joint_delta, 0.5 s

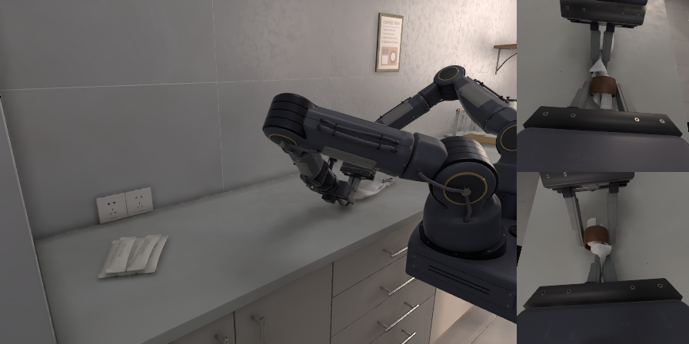R joints 16 56 30 93 -12 41 -86, 486 -24 32, -10 59 -80, 99 16 0, 5. L joints 34 61 41 107 -5 19 -89, 470 20 33, 13 -79 -60, -99 -16 0, 45. Torso joints 494. Base. Camera -206 880 430, 77 -58 -27, -60 -80 -3

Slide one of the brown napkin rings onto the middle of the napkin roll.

R546523535493522511457495 L486500499493503500508490 B500500500
